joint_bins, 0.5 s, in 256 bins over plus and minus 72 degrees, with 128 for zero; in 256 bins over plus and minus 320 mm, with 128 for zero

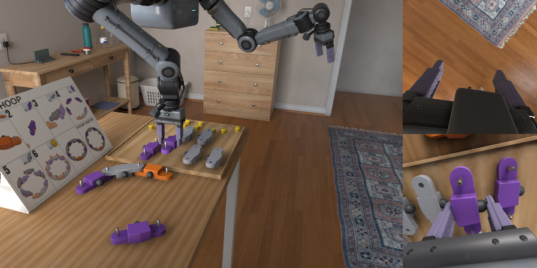R joints 63 86 -110 123 -49 -25 20, 231 -408 67, 0 0 -100, -99 -13 0, 56. L joints 39 17 -14 83 16 -108 22, 639 355 280, 21 28 -94, 57 -81 -11, 94. Torso joints 520. Base. Camera 762 -1337 561, -37 84 -40, 91 41 2

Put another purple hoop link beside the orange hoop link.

134 129 138 103 119 150 99 125 128 128 128 128 128 128 128 255 128 128 128 128
